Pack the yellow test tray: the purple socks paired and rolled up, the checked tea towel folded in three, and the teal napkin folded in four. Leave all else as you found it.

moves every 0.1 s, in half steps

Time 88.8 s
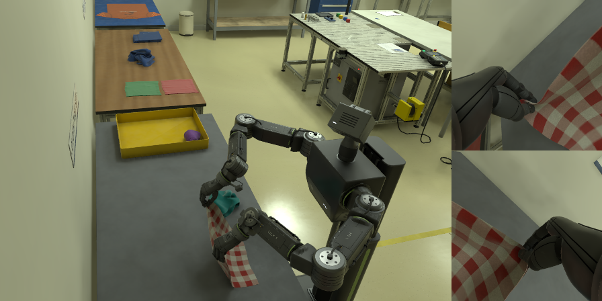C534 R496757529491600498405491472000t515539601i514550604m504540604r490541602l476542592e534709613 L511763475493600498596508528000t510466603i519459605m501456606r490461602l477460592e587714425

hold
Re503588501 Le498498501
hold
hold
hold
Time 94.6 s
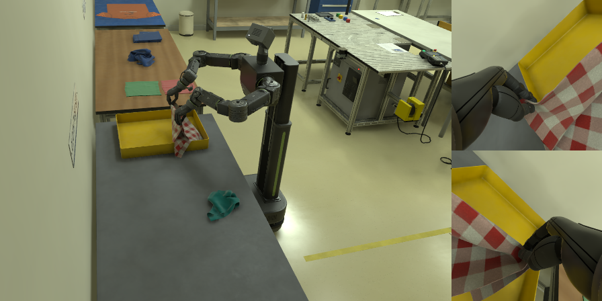C534 R433763761492600498405492470000t515539601i514550604m504540604r490541602l476542592e471720844 L450763707492600498595508531000t510466603i519459605m501456606r490461602l477460592e528714658

B499480500
B499485500
B500490501
B500495500
hold
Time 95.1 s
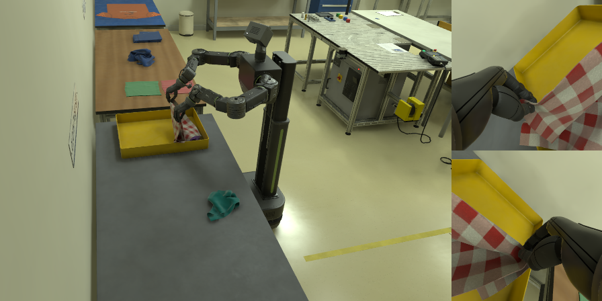C534 R431763768493600498405492470000t515539601i514550604m504540604r490541602l476542592e469720851 L448763714492600498595508531000t510466603i519459605m501456606r490461602l477460592e526714665

hold
hold
hold
hold
hold
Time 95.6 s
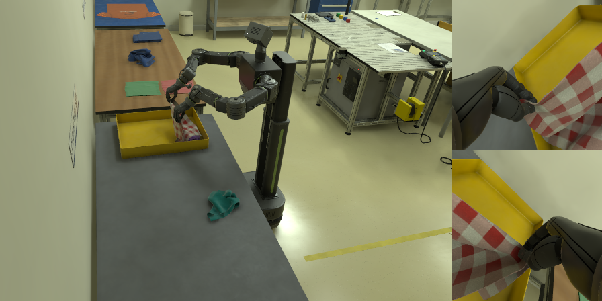C534 R431763768492600498405492470000t515539601i514550604m504540604r490541602l476542592e469720851 L449763713492600498595508531000t510466603i519459605m501456606r490461602l477460592e526714665

hold
hold
hold
hold
hold
R503486501 L503486501
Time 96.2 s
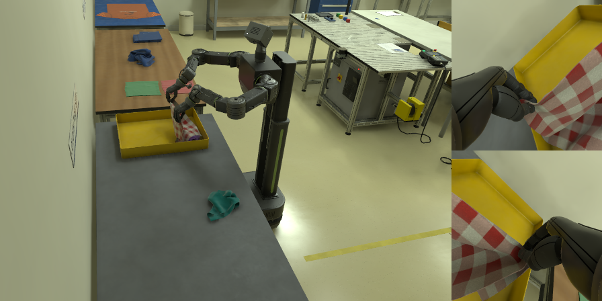C534 R431763768492600498405492470000t515539601i514550604m504540604r490541602l476542592e469720851 L449763713492600498595508531000t510466603i519459605m501456606r490461602l477460592e526714665

R505472502e498476501 L503472503e498476501
R508448503499500503500e499450503 L506448504499500503500e501448502
R509430505500500504500e500424504 L507430506e503426503
R511414506498500505500e504410505 L509412507498502505500e509410505
R511402506498500505500e509402505 L509402507498502505500e511402510
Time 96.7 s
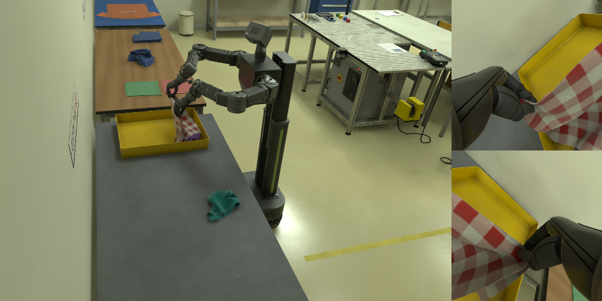C534 R432754768491600497405490470000t515539601i514550604m504540604r490541602l476542592e469710852 L449754714491600497595510530000t510466603i519459605m501456606r490461602l477460592e526704665

R513398505e514400503 L510398509498502505500e515400515
R511396506500502504500e520398500 L508396509e519402518
R511396506500502504500e524400500 L508396508498500505500e521418517
R511396506498502505500e530400500 L509396507e522424517
R512396503498500505500e535404500 L509396507498502505500e525430518
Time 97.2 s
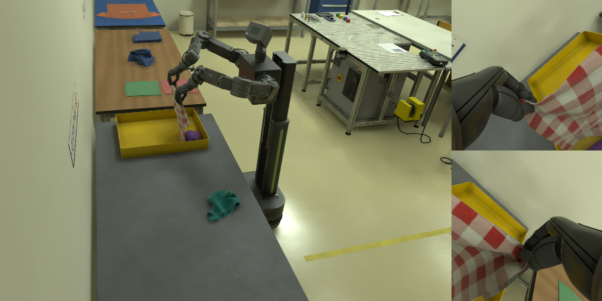C534 R434733769487599496405487471000t515539601i514550604m504540604r490541602l476542592e473690853 L450733715487599496595513529000t510466603i519459605m501456606r490461602l477460592e530686668

R513396505498500505500e541406500 L509396507498502505500e525436518
R513400505e544410496 L509400507e527434521
R511406506500502504500e540426498 L509406507498500505500e525442522
R508422503e529448496 L508422508e519456518
R508442503499500503500e519470498 L507442506499500503500e512472512
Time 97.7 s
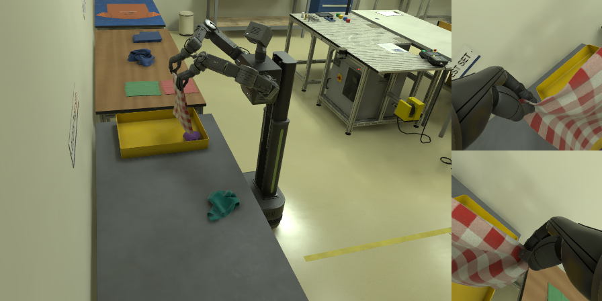C534 R436714770484599495406483472000t515539601i514550604m504540604r490541602l476542592e481674853 L452714716484599495594517529000t510466603i519459605m501456606r490461602l477460592e536673672

R505464502 L503466503
hold
L503494501
L503496501
hold
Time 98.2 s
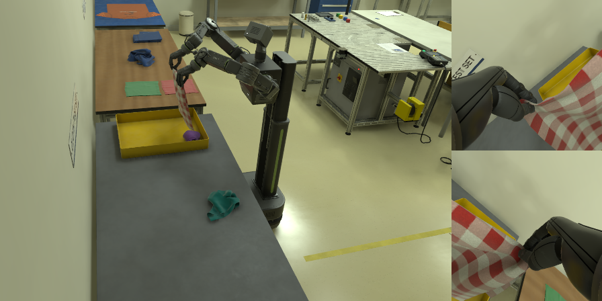C534 R436710770484599495406483471000t515539601i514550604m504540604r490541602l476542592e482672854 L452710717484599495594517528000t510466603i519459605m501456606r490461602l477460592e537671672

hold
hold
hold
hold
hold
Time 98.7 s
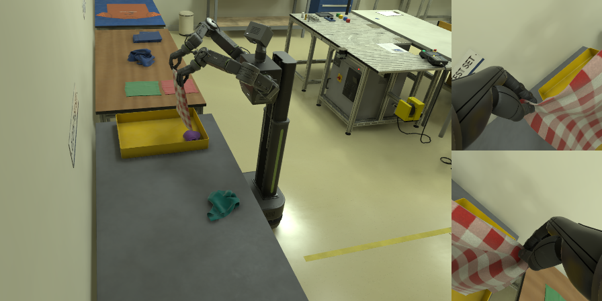C534 R436710770484599495406483471000t515539601i514550604m504540604r490541602l476542592e482672854 L452710717484599495594517528000t510466603i519459605m501456606r490461602l477460592e537671672

hold
hold
hold
hold
hold
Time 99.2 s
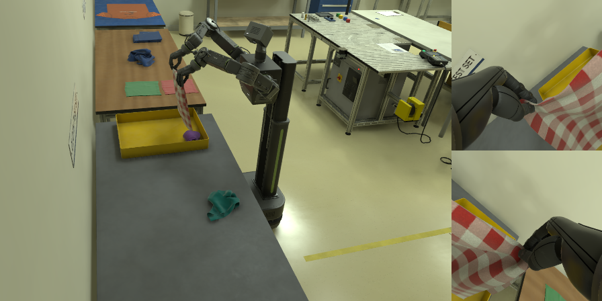C534 R436710770484599495406483471000t515539601i514550604m504540604r490541602l476542592e482672854 L452710717484599495594517528000t510466603i519459605m501456606r490461602l477460592e537671672

hold
hold
hold
hold
hold
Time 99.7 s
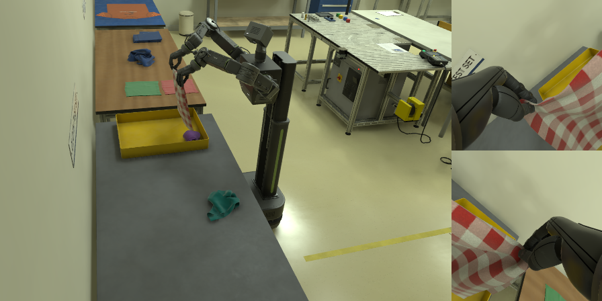C534 R436710770484599495406483471000t515539601i514550604m504540604r490541602l476542592e482672854 L452710717484599495594517528000t510466603i519459605m501456606r490461602l477460592e537671672

hold
hold
hold
hold
hold
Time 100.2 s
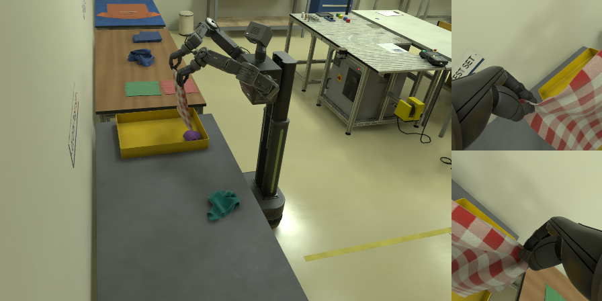C534 R436710770484599495406483471000t515539601i514550604m504540604r490541602l476542592e482672854 L452710717484599495594517528000t510466603i519459605m501456606r490461602l477460592e537671672

hold
R497514499 L499514498
R493534499 L494534496
R482562495501502497500 L484562494501500497500
R471586493502502495500 L472586490502500495500i496521488
R455600487 L457600486e461542500
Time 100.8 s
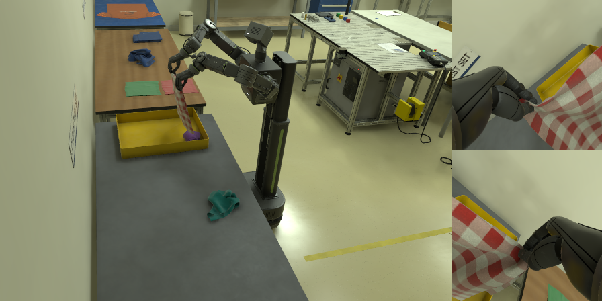C534 R433718769485599496405484472000t515539601i514550604m504540604r490541602l476542592e480675852 L450718716485599495594516529000t509465603i519460605m501456606r490461602l477460592e534675672

R443604483 L442606481501502497500e454546505
R430602480 L431604477e446548512
R423600479500500500500 L424600476500500500500e443552518
R421598478 L420596476e440558522
R418596476 L417596475e439560526
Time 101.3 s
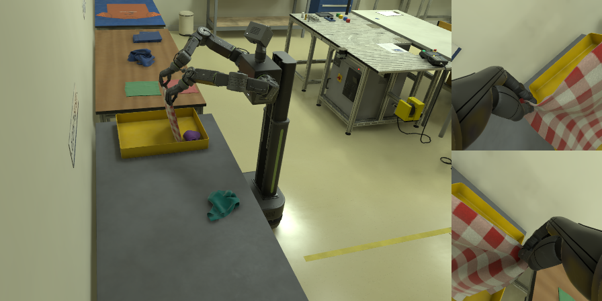C534 R420739765487599496405486472000t515539601i514550604m504540604r490541602l476542592e472685845 L436739712487599496595514528000t509465603i518460605m501456606r490461602l477460592e524684674

R416596477 L417596475e441562530
R416596477 L418596476e441562536
R418594476 L420594476
R418592476498500505500 L420592476500500504500
R421590478497500508500e483570429 L420590476499500507500
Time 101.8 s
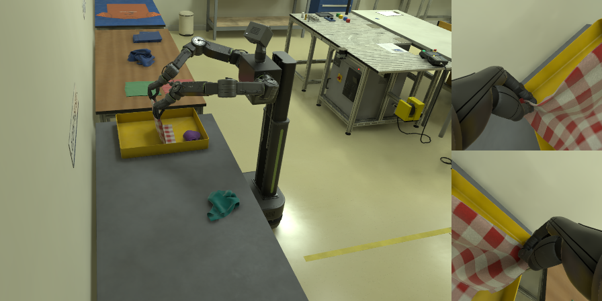C534 R403758760487599496405487472000t515539601i514550604m504540604r490541602l476542592e466698833 L419758707487599496595513528000t509465603i518460605m501456606r490461602l477460592e512697681

R421590479497500508500 L422590475497500508500
R423586479496500511500 L424588476498500510500
R426584480496500511500 L427586477496500511500
R436580482497500512500 L437580481497500512500
R451572486 L452572486496500511500
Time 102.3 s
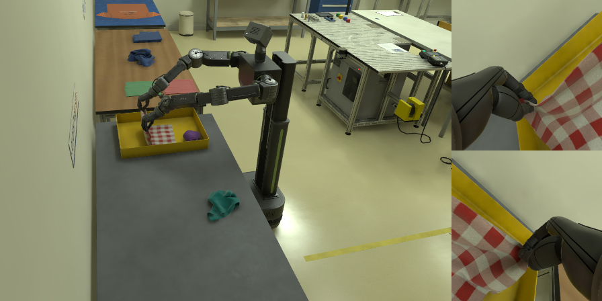C534 R387776755482598494406482472000t516540601i514550604m504540604r490541602l476542592e465713819 L403776702483598495594518528000t509465603i518460605m501456606r490461602l477460592e503713692

R485556496498502510500 L487554495
R523538508e499528513 L522536506499500507500
R563518519 L563518519
R592508528500500500500 L591510529501500502500
R607508532500500496500 L607508532501500497500
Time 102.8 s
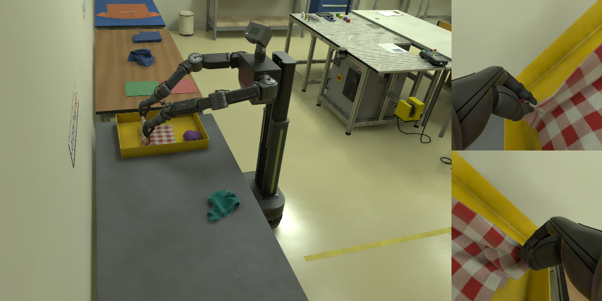C534 R391784757478597494406478473000t516540601i514550604m504540604r490541602l476542592e465718823 L407784703479597494594522527000t509465603i518460605m501456606r490461602l477460592e505717689

R612512532501500493500 L612512532501500493500
R607516532502500490500e501484563 L609516531502500490500
R600518531503500488500 L602518530503500488500
R584516527 L585516525504500489500
R565512520502500490500 L564512518
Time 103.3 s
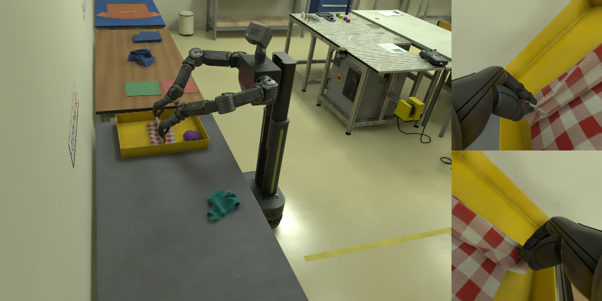C534 R411787763483598495406483472000t516540601i514550604m504540604r490541602l476542592e465715836 L428787709483598495595517528000t509465603i518460605m501456606r490461602l477460592e513715677

R540508513 L540506511502500495500
hold
hold
L504500500501500497500
Le494492507
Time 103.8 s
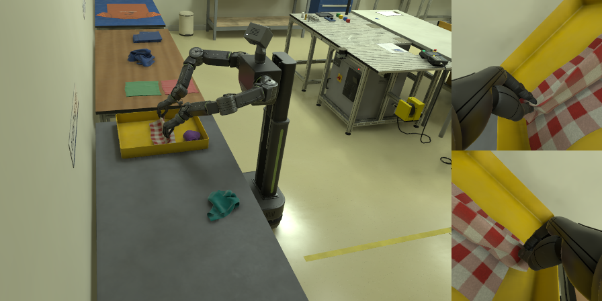C534 R416788764486599496405485472000t516540601i514550604m504540604r490541602l476542592e465715838 L432788711486599496595515528000t509465603i518460605m501456606r490461602l477460592e515716675

hold
L503498501
hold
hold
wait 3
L501496502
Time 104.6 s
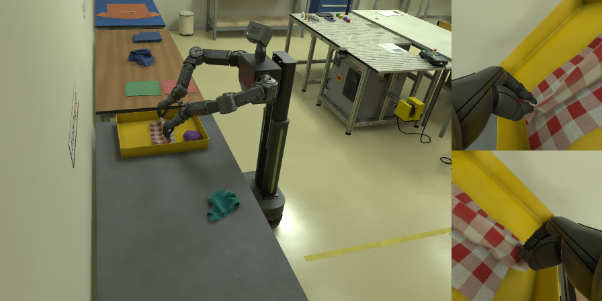C534 R416788764486599496405486472000t516540601i514550604m504540604r490541602l476542592e465714838 L433788711486599496595514528000t509465603i518460605m501456606r490461602l477460592e514714676

hold
hold
R503498501 L503498501
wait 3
R513504499500500504500 L509504496498500505500
R524512496498500512500 L518512492496500511500
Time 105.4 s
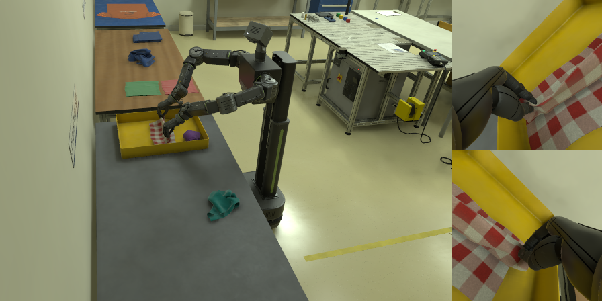C534 R417789764485599496405485472000t516540601i514550604m504540604r490541602l476542592e465714838 L433788710485599496595515528000t509465603i518460605m501456606r490461602l477460592e514714675

R544522490495498519500 L533524486493500520500
R555532487492498527500 L542534482490500526500
R562540487492498527500 L547544482490500528500
R557546491493500525500t502524485 L545548487493500525500t508469482
R544546496t500517491i503485495m500495497r500502500l500501500 L536546493t507476488i497514493m503510495r500498500l500498500
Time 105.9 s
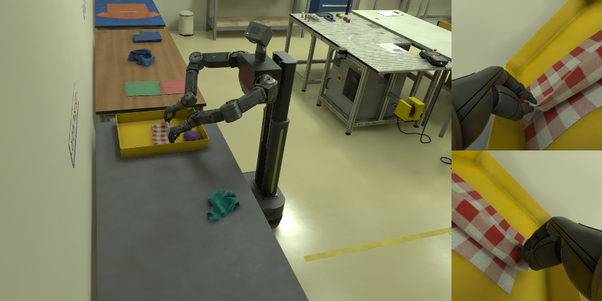C534 R427796762470595492409468472000t516539601i514550605m504539604r490541602l476542592e466723838 L440796707470595490591532527000t509465603i518460605m501456606r490461602l477460592e520722670

R530542500497500508500t498502499i503492498m500504499r500506500l500505500 L526542500498500510500t505489497i499504498m502504497r500495500l500495500
R519530503t497490503i502500501m500511501r500510500l500510500 L516530502t504506501i500489501m502494499r500488500l500488500e498520505
R512520502t495490503i501499500m501509501r500507500l500505500e499512494 L510520502t504501501i499496500m502500498r500495500l500496500e496510506
Rt495485502i501505500m501512501r500508500l500508500 Lt504507501i498492499m502495498r500493500l500493500
Rt498489501i501505500m500507500l500506500 Lt501508501i499492500m501493500r500493500l500494500
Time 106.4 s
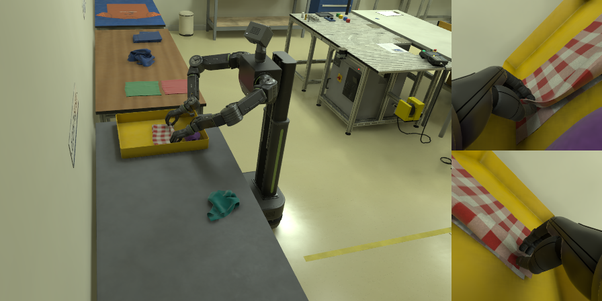C534 R430801762467594491410466473013t512527604i518552605m504552605r489552602l476552592e467728838 L442801707467594490590535527005t513470604i517452605m503452604r489451602l477450592e521727670

R503500501t500495500i500504500m500504500
Rt501500500 Ll500495500
Rm500499500 Li500499500
Rt501497500i500503500m500502500r500503500l500503500 Lt500502500i500499500m500499500r500499500l500497500
Lt500503500i500498500m500497500r500497500l500497500
Rt500496500i500502500
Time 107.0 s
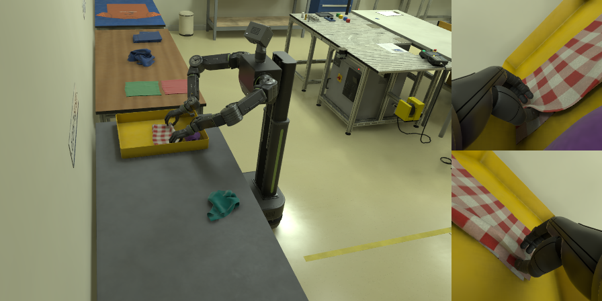C534 R430801762468594491410466473020t513523604i518556605m504556605r489556602l476558592e467728837 L443801707467594490590535527019t513476605i517445605m504445605r489445602l477443592e521727670

hold
Rt500495501i500502500m500503500r500503500l500503500 L503498501t500502500i500498500m500499500r500498500l500498500
R503494501t500494501 L503494503t500503500i500497500m500498500r500498500l500497500
R505488502t500493501i500503500m500503500r500503500l500503500 L505488502t500502500i500498500l500498500
R508474503t500493500i500503500m500502500r500502500l500502500 L508472503501500497500t500503500i500497500m500497500r500497500l500497500
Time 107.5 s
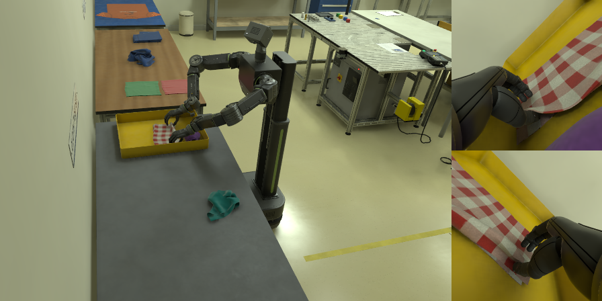C534 R430800762468594491410466473029t513517605i518559605m504560605r489560602l476561592e467728838 L443800707467594490590535527025t513480605i517441605m503442605r489441602l477439592e521727670

R512456503501500497500t500495500m500502500r500502500l500502500 L512454503502500495500i500498500m500498500r500498500l500499500
R513430505504500489500t500501500e496450515 L513428505503500488500t500502500i500498500m500498500r500498500l500498500
R514410507507498480500t500501500i500502500m500502500r500503500l500503500e495424519 L516410506506502478500t500502500
R513400514511488469500r500502500 L518400512506512469500t500503500i500498500m500497500r500498500l500497500
R513398525515474463500t500499500i500502500m500502500r500502500 L521400519508526462500t500502500m500498500l500498500
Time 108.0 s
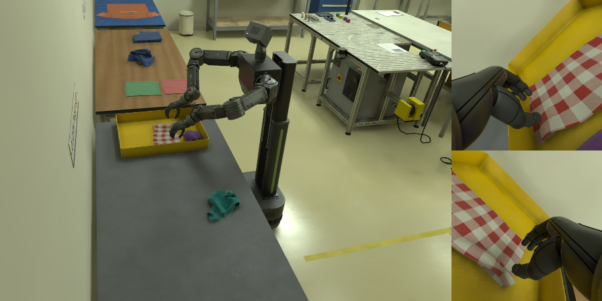C534 R432786764479597494408478469034t513516605i518562605m504562605r489563602l476565592e466717842 L446786708479597493594522525032t513483605i517438605m503438605r489438602l477436592e523716667

R512410538515458465500 L527412528507542465500t500503500i500498500m500498500r500498500l500498500e519406489
R512424547512448471500i500501500 L531424537504552470500t500502500i500498500r500498500
R511444545508448479500 L529444533504552479500m500499500l500499500
R509458535505458487500 L525460528502544484500
R505474522501472493500 L516478517
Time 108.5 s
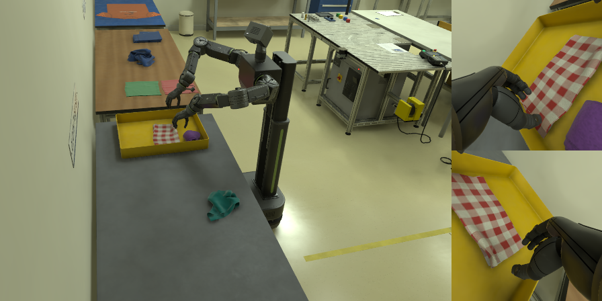C534 R435773772496600498420496441036t513515605i518563605m504563605r489564602l476565592e470703855 L452773714495600499600505495036t512485605i518436605m503436605r489436602l477434592e528701665

L508488508500514496500
hold
L503498501
hold
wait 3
L503502501
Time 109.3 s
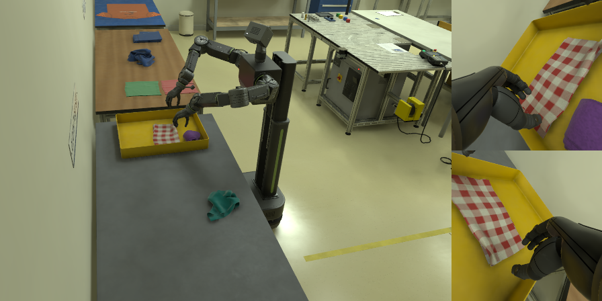C534 R435772772497600498422496438036t513515605i518563605m504563605r489564602l476565592e471701857 L452772715496600500600503491036t512485605i518436605m503436605r489436602l477434592e528700665

hold
hold
hold
hold
B500501500
B499506500
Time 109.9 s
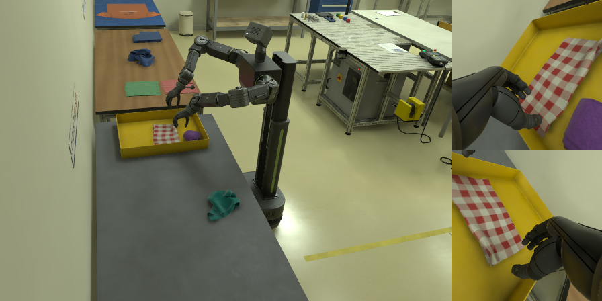C534 R435772772497600498422496438036t513515605i518563605m504563605r489564602l476565592e471701857 L452773715497600500600503491036t512485605i518436605m503436605r489436602l477434592e528700665

B497512500
L505498496 B496519500
B495525500
R505498496 B494531500
B493537500
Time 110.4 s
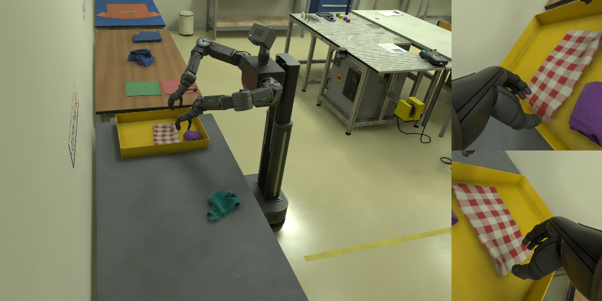C534 R440772763497600498422496437036t513515605i518563605m504563605r489564602l476565592e477701847 L457773705497600500600503491036t512485605i518436605m503436605r489436602l477434592e533700655

B492543500
B490548500
B489553500
B489557499
B488561499
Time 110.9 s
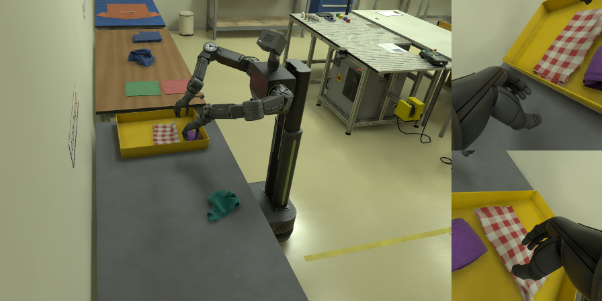C534 R452772740497600498422496438036t513515605i518563605m504563605r489564602l476565592e489702824 L470773682496600500600503491036t512485605i518436605m503436605r489436602l477434592e546700632

B487564500
B486567500
B486569500
B486571500
B486572500
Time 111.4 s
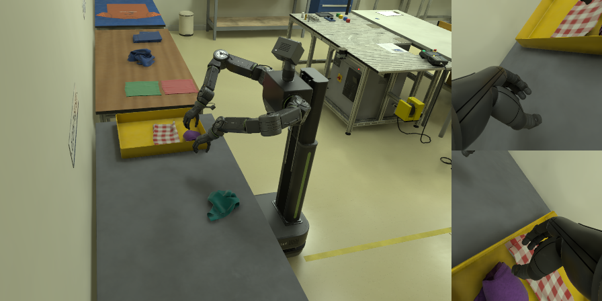C534 R469772708497600498422496438036t513515605i518563605m504563605r489564602l476565592e506702792 L487773650496600500600503491036t512485605i518436605m503436605r489436602l477434592e562700600

B485573500
B485573500
B486573500
B486571499
B486569499
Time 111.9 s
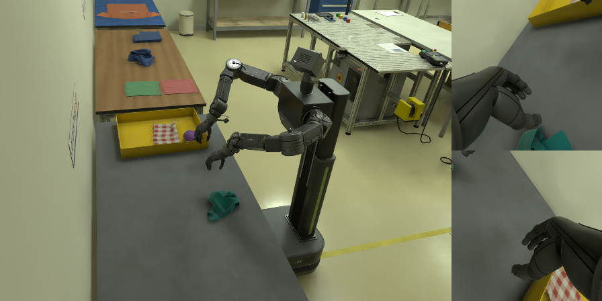C534 R488772673497600498422496438036t513515605i518563605m504563605r489564602l476565592e524702757 L505773615496600500599504491036t512485605i518436605m503436605r489436602l477434592e581700565

B487566500
B488564500
B488560500
B488556500
B489552500
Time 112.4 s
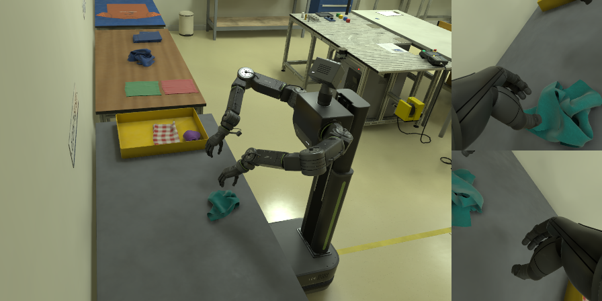C534 R503772643497600498422496438036t513515605i518563605m504563605r489564602l476565592e540702728 L521773586496600500599503491036t512485605i518436605m503436605r489436602l477434592e596700536

B491547500
B492541500
B493536500
B494530499
B495524500
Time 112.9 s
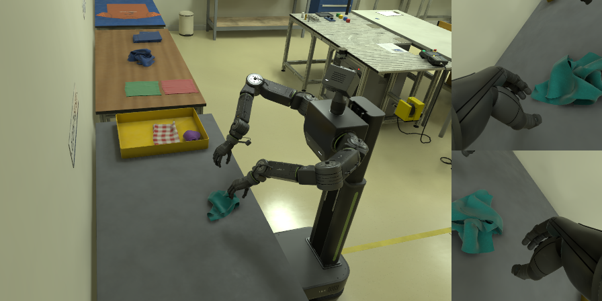C534 R513772624497600498422496438036t513515605i518563605m504563605r489564602l476565592e550702709 L531773567496600500599504490036t512485605i518436605m503436605r489436602l477434592e606700517

B496517500
B498511500
hold
hold
hold
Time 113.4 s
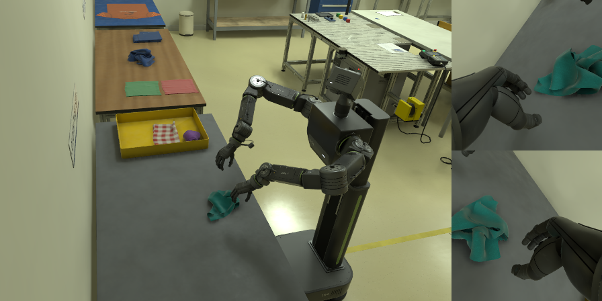C534 R516772620497600498422496438036t513515605i518563605m504563605r489564602l476565592e553702704 L533773562496600500599503490036t512485605i518436605m503436605r489436602l477434592e608700512

hold
hold
hold
hold
hold
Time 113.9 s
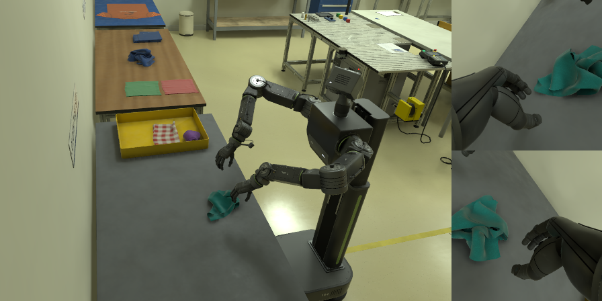C534 R516772620497600498422496438036t513515605i518563605m504563605r489564602l476565592e553702704 L533773562496600500599503490036t512485605i518436605m503436605r489436602l477434592e608700512

R501506497500492500500i500501500m500501500r500501500l500501500 L500504511499494503500t500499500i500501500r500501500
R499516492500480500500t500499500l500502500 L499512522499488507500t500498500l500501500
R497532482502462499500i500501500m500501500r500501500 L493524540497478514500t500499500m500501500
R493544475502448499500t500498500i500501500m500501500r500501500 L488532558498470520500t500499500i500501500r500501500
R493554468502436499500t500499500m500501500r500501500e482520458 L485540572498464525500l500501500
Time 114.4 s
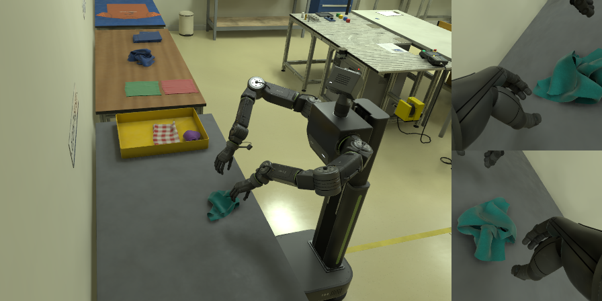C534 R515778617498600499436498423038t513514605i518565605m504565605r489565602l476567592e551703702 L531777569490599497599510503034t513484605i517437605m503437605r489437602l477435592e604704515

R489558465502430499500t500499500i500501500m500501500r500501500l500501500e481534456 L484544579499460529500t500499500i500501500r500501500
R489558465500428500500 L485544581497458529500m500501500
R489554465500432500500 L486542578499460529500e428564585
R494544470498442501500 L487534566500468524500e444558576
R497534477498456501500 L491526550499476518500e458544564
